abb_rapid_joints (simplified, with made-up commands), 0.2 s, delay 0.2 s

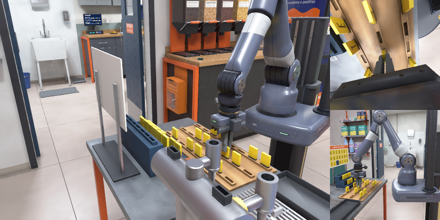R joints 0 37 105 0 38 -75, 436 1 856, 0 0 -100, -97 26 0, 7. Torso joints 501. Base. Camera 1112 414 1281, -65 -68 -35, -72 69 -1
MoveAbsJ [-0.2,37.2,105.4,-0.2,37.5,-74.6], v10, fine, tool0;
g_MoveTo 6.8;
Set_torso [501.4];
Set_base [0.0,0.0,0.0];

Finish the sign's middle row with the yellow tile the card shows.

MoveAbsJ [5.3,32.4,101.6,-0.1,46.4,-80.2], v300, fine, tool0;
g_MoveTo 0.0;
Set_base [0.1,-0.1,0.0];
